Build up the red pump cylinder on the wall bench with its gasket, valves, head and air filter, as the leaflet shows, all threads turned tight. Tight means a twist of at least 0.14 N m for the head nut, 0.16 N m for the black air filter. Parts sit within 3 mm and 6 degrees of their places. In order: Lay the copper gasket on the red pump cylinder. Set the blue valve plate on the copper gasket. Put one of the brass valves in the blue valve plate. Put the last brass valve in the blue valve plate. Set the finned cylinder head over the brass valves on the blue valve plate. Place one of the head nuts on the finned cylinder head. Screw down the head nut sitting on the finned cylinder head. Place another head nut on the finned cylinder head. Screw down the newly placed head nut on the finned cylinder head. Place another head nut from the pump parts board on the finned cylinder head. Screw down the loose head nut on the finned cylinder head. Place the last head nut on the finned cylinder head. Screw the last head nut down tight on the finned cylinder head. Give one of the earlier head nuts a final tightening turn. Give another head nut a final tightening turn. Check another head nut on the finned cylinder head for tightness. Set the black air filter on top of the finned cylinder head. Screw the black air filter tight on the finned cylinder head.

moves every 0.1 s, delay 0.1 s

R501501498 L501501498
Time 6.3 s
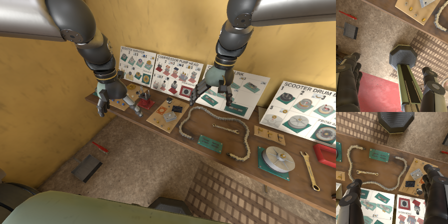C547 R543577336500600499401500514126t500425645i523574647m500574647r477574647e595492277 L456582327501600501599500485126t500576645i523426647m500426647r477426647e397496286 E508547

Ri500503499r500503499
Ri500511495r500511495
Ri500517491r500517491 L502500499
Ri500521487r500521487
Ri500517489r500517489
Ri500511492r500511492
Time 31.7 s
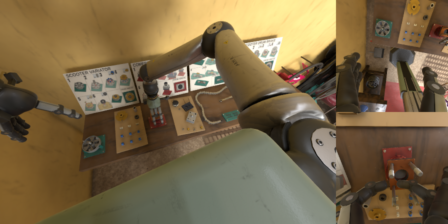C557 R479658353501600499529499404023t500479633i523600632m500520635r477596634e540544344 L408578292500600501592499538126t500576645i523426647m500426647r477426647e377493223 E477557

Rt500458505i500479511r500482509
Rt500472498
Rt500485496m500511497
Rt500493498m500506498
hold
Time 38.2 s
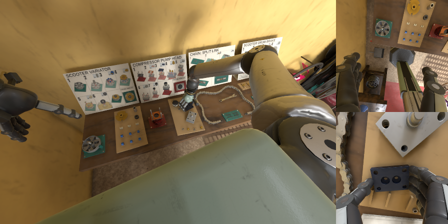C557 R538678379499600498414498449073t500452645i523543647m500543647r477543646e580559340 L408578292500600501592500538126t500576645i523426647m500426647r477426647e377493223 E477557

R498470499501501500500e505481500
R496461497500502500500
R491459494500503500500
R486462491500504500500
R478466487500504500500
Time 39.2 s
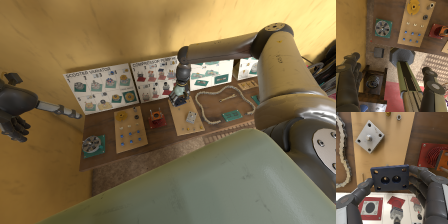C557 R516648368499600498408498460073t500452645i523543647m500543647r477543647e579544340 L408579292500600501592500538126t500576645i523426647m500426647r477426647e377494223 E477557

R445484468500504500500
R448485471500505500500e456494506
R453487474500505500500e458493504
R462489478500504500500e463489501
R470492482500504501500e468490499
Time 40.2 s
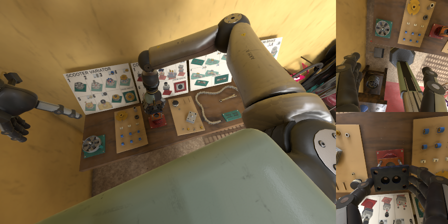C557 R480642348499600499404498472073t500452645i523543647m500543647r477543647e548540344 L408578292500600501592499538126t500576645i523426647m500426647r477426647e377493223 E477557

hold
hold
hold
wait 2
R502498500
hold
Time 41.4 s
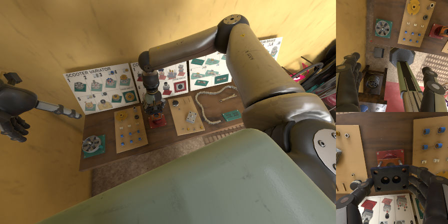C557 R480643348499600497404498472073t500452645i523543647m500543647r477543647e548540345 L408578292500600501592500538126t500576645i523426647m500426647r477426647e377493223 E477557

R501503500
R502504499
R502505499
R501504499
R500502499
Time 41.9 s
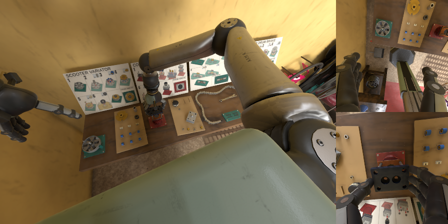C557 R480646349500600495404498472073t500452645i523543647m500543647r477543647e548542345 L408578292500600501592500538126t500576645i523426647m500426647r477426647e377493223 E477557

R500501499
R501501499
R501502499
R501503499
R501504499
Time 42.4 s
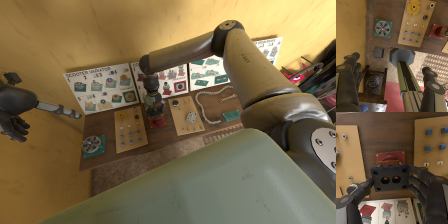C557 R480648349500600495404498472073t500452645i523543647m500543647r477543647e547544345 L408578292500600501592499538126t500576645i523426647m500426647r477426647e377493223 E477557

R501504499
R501504499
R502504499
R502504499
R501504499
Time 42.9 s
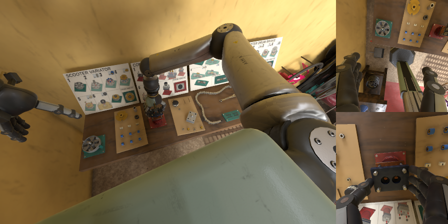C557 R480651348500600495404498472073t500452645i523543647m500543647r477543647e547545345 L408578292500600501592499538126t500576645i523426647m500426647r477426647e377493223 E477557

R501504499
R501504499
R501504499
R501504499
R501504499
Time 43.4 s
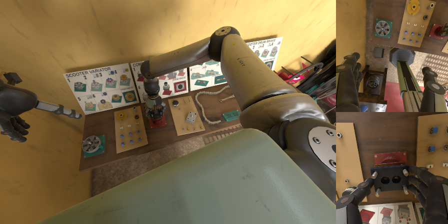C557 R480654348500600495404498472073t500452645i523543647m500543647r477543647e546547345 L408578292500600501592499538126t500576645i523426647m500426647r477426647e377493223 E477557

R501503499
R501503499e495501500 Le501500504
R501504499e496500500
R501504499
R501504499
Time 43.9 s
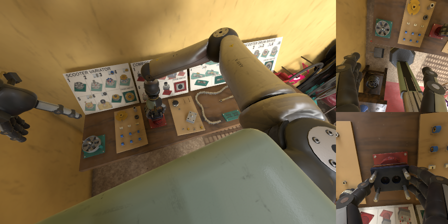C557 R480656348500600495404498472073t500452645i523542647m500543647r477543647e545548345 L408578292500600501592500538126t500576645i523426647m500426647r477426647e377493223 E477557

R501503499
R501502499
R501501499
R501501499
hold
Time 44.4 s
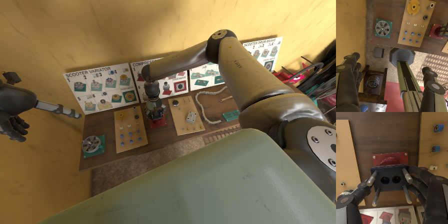C557 R480658349500600495404498472073t500452645i523543647m500543647r477543647e545549345 L408578292500600501592500538126t500576645i523426647m500426647r477426647e377493223 E477557

hold
R501501499i500495500r500495500
Rt500513500i500496500m500494500r500497500
Rt500504503i500511501m500504502r500513502
Rt500486504i500531499m500514503r500537496
Rt500476501i500550488m500526500r500546490
Rt500474498i500542486r500544483
Ri500529484m500516498r500526486
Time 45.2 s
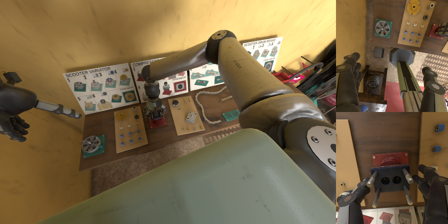C557 R480659349500600495404498472097t500442648i523572647m500557649r477574645e544550345 L408578292500600501592500538126t500576645i523426647m500426647r477426647e377493223 E477557

Ri500515489m500509498r500514490
hold
Rt500498499m500501499
R501495500t500503500m500497500
R501488500t500507500m500493500
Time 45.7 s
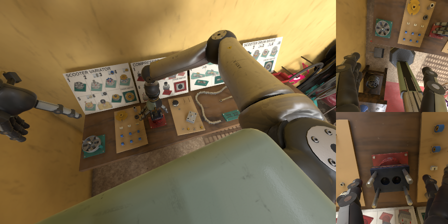C557 R480659348500600495404498472126t500425645i523602630m500574647r477600631e545550345 L408578292500600501592500538126t500576645i523426647m500426647r477426647e377493223 E477557

R501480499500498500500t500509500m500490500r500502498
R502474498500496500500t500510499m500489499
R505471498500494501500t500509499m500490499
R508471497500491501500t500508500m500490500
R512474496500490501500t500506500m500490500
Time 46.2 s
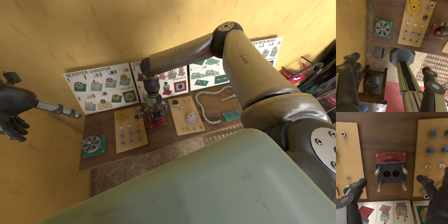C557 R481648348499600495406498467104t500437645i523602629m500559646r477600631e548544345 L408578292500600501592499538126t500576645i523426647m500426647r477426647e378493223 E477557

R518480494500490501500t500506500m500489501e518485499
R524487492500489501500t500507499m500488500e521486498
R528495491500489501500t500508499m500488500e525493498
R533501489499489501500t500508500m500489500
R537505488499489501500t500508500m500489500
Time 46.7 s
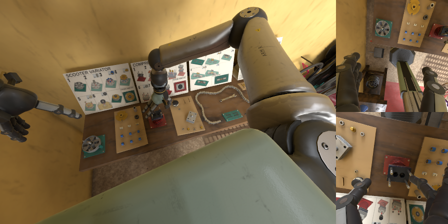C557 R491640345498600495414496449079t500447645i523602629m500543647r477600631e559536344 L408578292500600501592499538126t500576645i523426647m500426647r477426647e377493223 E477557

R539508488500489501500t500509500m500489500
R539510488500488501500t500509500m500488500
R538513488500489500500t500509500m500488500
R536515488500489500500t500509500m500489500
R535516488499489501500t500510500m500495500e529506490
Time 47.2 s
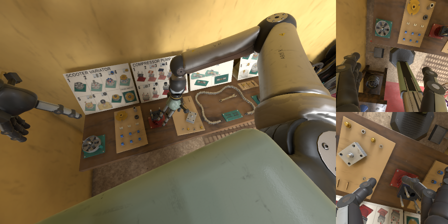C557 R511645339497600494427494432051t500458645i523602629m500527647r477600631e578539341 L408578292500600501592499538126t500576645i523426647m500426647r477426647e377493223 E477557

R534517489499489501500t500512500m500496500
R530517490500489501500t500512500e525513490
R528519490500489501500t500512500e525519489
R524521492500489501500t500502499m500496499e519518491 Le500501502
R518521494499490500500t500505498i500497502m500489496r500501499e513517493 Le500502502
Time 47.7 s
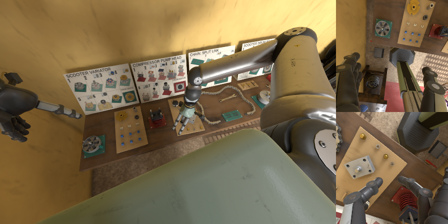C557 R528655334497600493443492418029t500473645i523602629m500520647r477600631e594545335 L408578292500600501592499538126t500576645i523426647m500426647r477426647e377493224 E477557

R513521496499492500500t500503500i500501500m500500499r500502498e508518495
R510523496500493500500t500504500m500503501e504517497
R506521497500496501500t500503501r500503497
R502517498500498501500t500502499i500500501m500496499r500502498
R501511499t500507497i500495504m500486495r500499500
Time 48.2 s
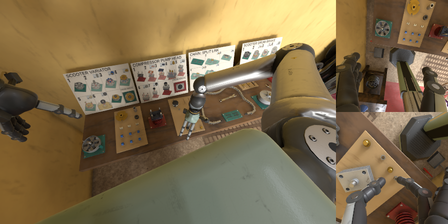C557 R535667332497600491455491411023t500478645i523602629m500518646r477599632e598554332 L408578292500600501592500538126t500576645i523426647m500426647r477426647e377494224 E477557

R500504499t500501500i500499500m500499500r500503497
R500500499501500500500i500502498m500506502r500503498
Ri500507494r500503498
Rr500504496
R501503499i500503497r500503497
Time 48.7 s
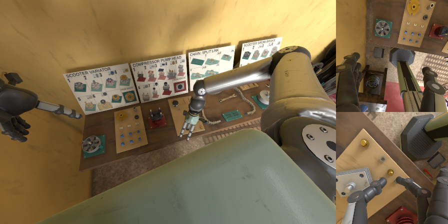C557 R535670331497600492456491410020t500479644i523600632m500517646r477599632e598556332 L408578292500600501592500538126t500576645i523426647m500426647r477426647e377494224 E477557

R501508498r500504496
R500512498r500504496
R500513498
R500512499
R500509499
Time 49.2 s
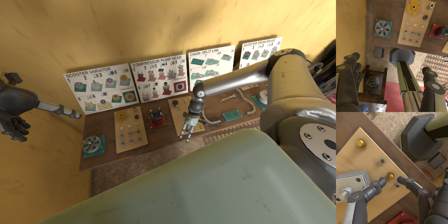C557 R535675331497600491456491411022t500479645i523603629m500519646r477599633e597558332 L408578292500600501592500538126t500576645i523426647m500426647r477426647e377494224 E477557

R500505499
Rr500504496
hold
Rt500501500m500498500
Rt500504500m500495500
hold
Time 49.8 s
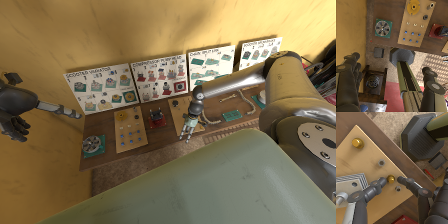C557 R535678331497600492456491411021t500479645i523603629m500518647r477598633e596560333 L408578292500600501592500538126t500576645i523426647m500426647r477426647e377494224 E477557

Rt500504500m500495500
Rt500504500m500495500
Rt500504500m500495500
Rt500504500m500495500
Rt500501500m500498499
Rt500504498i500497503m500492496r500503497
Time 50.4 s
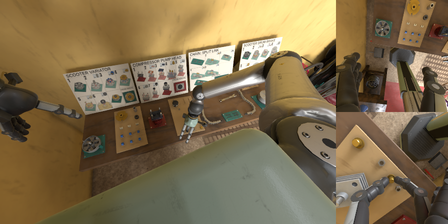C557 R535678331497600492456491411009t500485645i523603629m500511647r477598633e596560333 L408578292500600501592500538126t500576645i523426647m500426647r477426647e377494224 E477557

Rt500508496i500494505m500486493r500499500
Rt500510496i500494505m500484493r500497503
Ri500494505r500496503
Ri500494505r500496503
Ri500494505
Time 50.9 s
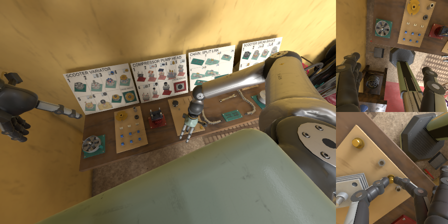C557 R535678331497600492456491411007t500485644i523596634m500510646r477593637e596560333 L408578292500600501592500538126t500576645i523426647m500426647r477426647e377494224 E477557

Ri500493505r500496503
hold
hold
Ri500497502
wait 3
R499494499
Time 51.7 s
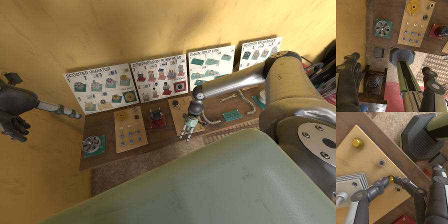C557 R535678331497600492456491411007t500485644i523587641m500510646r477589640e596560333 L408578292500600501592500538126t500576645i523426647m500426647r477426647e377494224 E477557

R499487499
R498479500500498500500
R495472500500496500500
R489469502500493500500
R482469504500490499500e485484510
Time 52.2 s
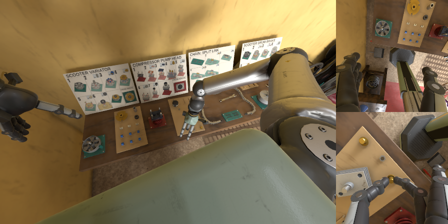C557 R533668332497600492460491409007t500485644i523587641m500510646r477589640e597554333 L408578292500600501592500538126t500576645i523426647m500426647r477426647e377494224 E477557

R473469506500487499500e472482516
R466471509500486500500e467483515
R458472511500486500500e461483517
R452473512500487500500
R446473514500486500500
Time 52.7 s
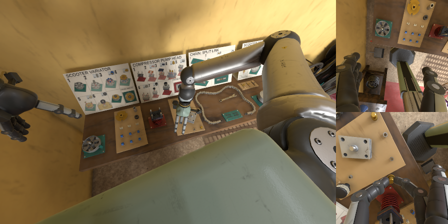C557 R518653336499600491481491402007t500485644i523587641m500510646r477589640e584547339 L408578292500600501592500538126t500576645i523426647m500426647r477426647e377494224 E477557

R444476515500486500500
R446479514500487500500
R451482512500487500500
R459488510500486500500
R467495509501486500500
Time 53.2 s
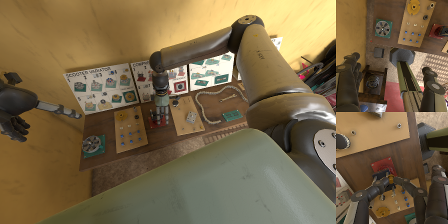C557 R490641344502600491506491401007t500485644i523587642m500510646r477589640e557540345 L408578292500600501592500538126t500576645i523426647m500426647r477426647e377493223 E477557

R478511506501488500500e468502498
R486525504500490501500
R494529502500493501500
R499526501
R501515499501499500500
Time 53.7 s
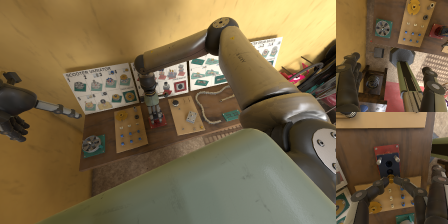C557 R478648347503600491526491404007t500485644i523587642m500510646r477589640e541543344 L408578292500600501592499538126t500576645i523426647m500426647r477426647e378493223 E477557

R501504499
R501499499
hold
hold
hold
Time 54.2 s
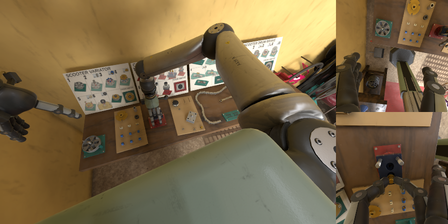C557 R478652347504600492527491404007t500485644i523587642m500510646r477589640e540545344 L408578292500600501592499538126t500576645i523426647m500426647r477426647e377493223 E477557

hold
R502499499
R502499499
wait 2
R501501499
R500502498500500501500
R500504498
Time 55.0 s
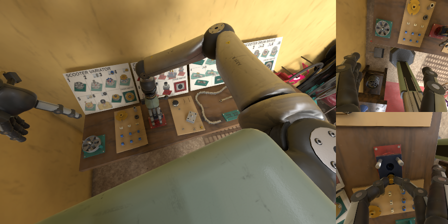C557 R478653347503600492527492404007t500485644i523587642m500510646r477589640e541545344 L408578292500600501592499538126t500576645i523426647m500426647r477426647e377493223 E477557

R501504498
R502505499
R502504499
R501503499
R501502499t500510496m500486494
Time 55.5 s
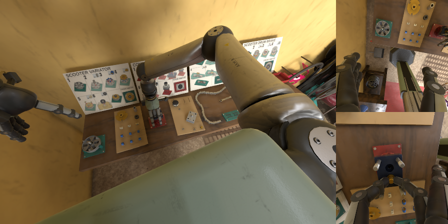C557 R478655347503600492527492404007t500485644i523587641m500510646r477589640e540547344 L408578292500600501592499538126t500576645i523426647m500426647r477426647e377493223 E477557

R501502499
R501499499
hold
hold
hold
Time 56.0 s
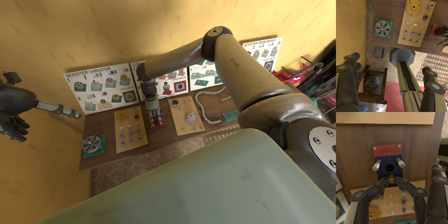C557 R478656347503600492527492404006t500486644i523587642m500510646r477589640e540547344 L408578292500600501592499538126t500576645i523426647m500426647r477426647e377493223 E477557

hold
hold
Rt500505498m500492497
Rt500501500m500499500
Rt500499500m500501500
hold
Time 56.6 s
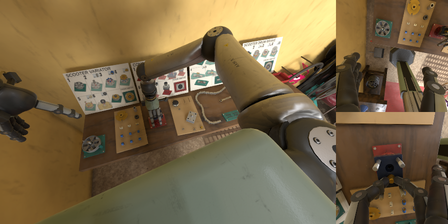C557 R478656347503600492527492404008t500485644i523587642m500511647r477589640e540547344 L408578292500600501592499538126t500576645i523426647m500426647r477426647e377493223 E477557

Rt500499500m500500499
Rt500499500m500500499
Rt500497500m500502500
Rt500496500m500503500
Rm500502500
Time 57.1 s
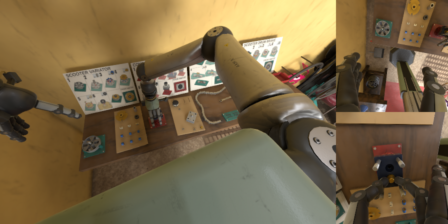C557 R478655347503600492527492404012t500483644i523587642m500513646r477589640e540547344 L408578292500600501592499538126t500576645i523426647m500426647r477426647e377493223 E477557

Rt500497500
hold
hold
R502492499
R502479499
R504472499t500498500i500507496m500504500r500506496
